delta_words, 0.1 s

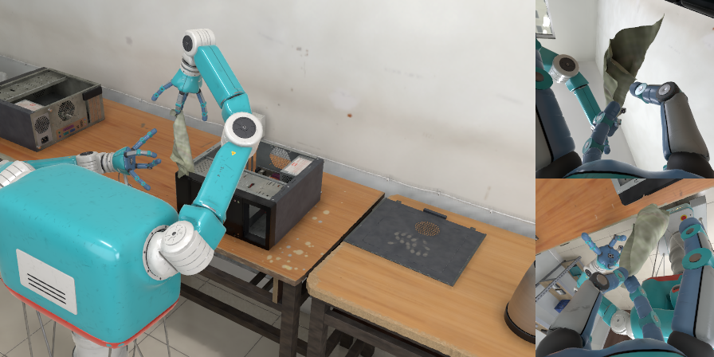R -225 719 1555, -29 94 15, -19 10 -98, 0, tips 0 -4 124, 75 0 122, 0 8 125, -75 0 122. L -308 894 1569, 97 -20 -12, 23 82 51, 20, tips 0 17 123, 96 0 108, 0 -17 123, -96 0 108. Camera 1137, 2 52 85, 100 -3 0

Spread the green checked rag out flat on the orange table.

R right 0t500511494i501500500m500483490r500500500 L open 1t500500500m500500500r500500500
